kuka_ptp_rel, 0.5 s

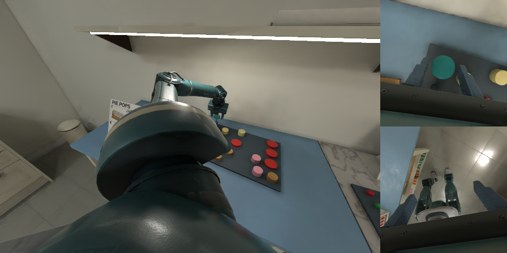R joints 129 41 -92 116 -54 97 -103, 327 -131 403, 0 0 -100, 0 -100 0, 110. L joints 80 87 -100 72 -102 54 -137, 395 705 109, 22 33 -92, 78 -63 -3, 56. Torso joints 482. Base. Head 75 39. Camera 51 83 571, 20 76 -62, 97 -25 0

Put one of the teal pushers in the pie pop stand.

R: PTP_REL {A1 0.01, A2 0.05, A3 0.01, A4 0.05, A5 0.01, A6 0.00, A7 0.01}
L: PTP_REL {A1 0.50, A2 0.40, A3 0.62, A4 0.49, A5 -0.29, A6 1.01, A7 -0.18}
L: GRIP(35.4)
